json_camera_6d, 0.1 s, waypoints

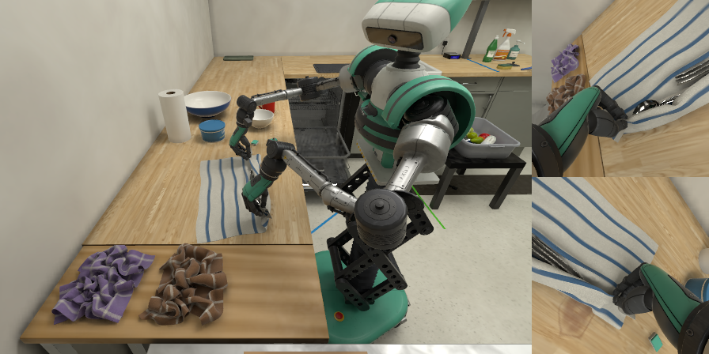R -79 -89 1192, 44 71 56, -89 43 15, 0, tips 15 40 124, 21 53 126, 4 48 126, -12 47 122, -28 49 109. L -19 98 909, 22 79 58, 97 -25 -1, 0, tips 13 -38 125, 19 -50 126, 5 -51 125, -13 -47 122, -28 -49 109. Base. Camera 1557, -1 -82 -57
{"right": {"position": [-0.079, -0.089, 1.192], "rotation": [0.135, 0.562, -0.816, -0.890, 0.431, 0.150], "gripper": 0.000, "thumb": [0.015, 0.040, 0.124], "index": [0.021, 0.053, 0.126], "middle": [0.004, 0.048, 0.126], "ring": [-0.012, 0.047, 0.122], "little": [-0.028, 0.049, 0.109]}, "left": {"position": [-0.019, 0.098, 0.909], "rotation": [-0.136, -0.564, 0.814, 0.967, -0.254, -0.015], "gripper": 0.000, "thumb": [0.013, -0.038, 0.125], "index": [0.019, -0.050, 0.126], "middle": [0.005, -0.051, 0.125], "ring": [-0.013, -0.047, 0.122], "little": [-0.028, -0.049, 0.109]}, "base": [0.000, 0.000, 0.000]}

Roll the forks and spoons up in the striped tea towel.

{"right": {"position": [-0.079, -0.089, 1.191], "rotation": [0.134, 0.564, -0.815, -0.893, 0.426, 0.148], "gripper": 0.000, "thumb": [0.018, 0.059, 0.116], "index": [0.020, 0.040, 0.121], "middle": [0.005, 0.041, 0.123], "ring": [-0.012, 0.048, 0.122], "little": [-0.028, 0.049, 0.109]}, "left": {"position": [-0.019, 0.097, 0.909], "rotation": [-0.136, -0.563, 0.815, 0.968, -0.249, -0.011], "gripper": 0.000, "thumb": [0.017, -0.062, 0.116], "index": [0.019, -0.037, 0.120], "middle": [0.005, -0.046, 0.123], "ring": [-0.013, -0.047, 0.122], "little": [-0.028, -0.049, 0.109]}, "base": [0.000, 0.000, 0.000]}
